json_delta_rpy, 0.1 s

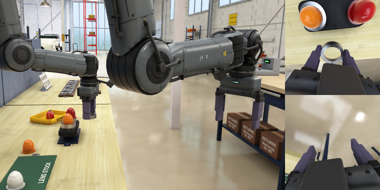R 474 -272 199, 0 0 -100, 0 -100 0, 94. L 413 339 100, 0 0 -100, 80 60 0, 57. Base. Camera -237 -601 407, 70 68 -19, 70 -71 2

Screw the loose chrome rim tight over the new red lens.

{"left": {"position": {"x": -4.3, "y": 16.5, "z": 16.0}, "rotation": {"roll": 0.1, "pitch": -0.1, "yaw": -1.3}, "grip": 0.47}}
